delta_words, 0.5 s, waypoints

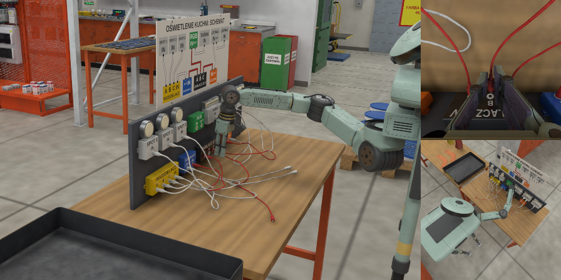R 65 668 1803, -11 99 6, -43 0 -90, 11. Base. Camera 729, 1 32 95, 100 -3 0

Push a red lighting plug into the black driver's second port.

R left 13 down 3 away 7 tipleft 1 close 11
